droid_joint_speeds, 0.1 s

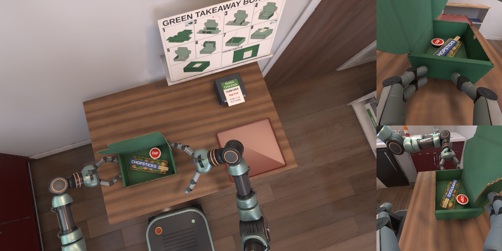R joints 15 20 103 81 -100 26, 472 -130 156, 0 86 -51, 100 0 0, 126, tips 0 -94 133, 12 93 134, -12 93 134. L joints 20 13 76 71 -91 7, 543 133 45, 8 -85 -51, -100 -10 0, 46, tips 0 32 146, 12 -31 147, -12 -31 147. Torso joints 753. Base. Camera 423 -159 1147, 20 -5 -98, -25 -97 0

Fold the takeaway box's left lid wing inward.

[-0.05, -0.16, 0.12, -0.14, -0.03, 0.06, 0.00, 0.000, 0.000, 0.000, 0.000, 0.000, 0.000, 0.000, 0.000, 0.000, 0.00, -0.02, 0.01, -0.02, 0.00, 0.01, 0.64, 0.000, 0.000, 0.000, 0.000, 0.000, 0.000, 0.000, 0.000, 0.000, 0.000, 0.000, 0.000, 0.00]
